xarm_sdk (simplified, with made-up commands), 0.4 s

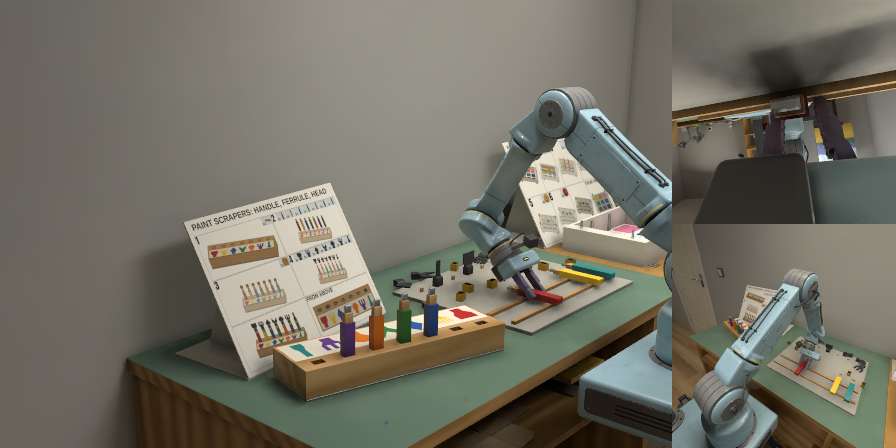R 444 -55 879, -70 0 -71, 0 -100 0, 30. Base. Camera -519 1579 1526, 66 -70 -26, -73 -69 0
arm.set_servo_cartesian([444.3, -54.7, 879.3, -179.7, 44.8, 0.2])
arm.set_gripper_position(352)
base.move(0.0, 0.0, 0.0)

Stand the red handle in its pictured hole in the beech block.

arm.set_servo_cartesian([442.9, -55.0, 877.5, -179.7, 44.8, 0.1])
base.move(0.1, 0.2, 0.0)
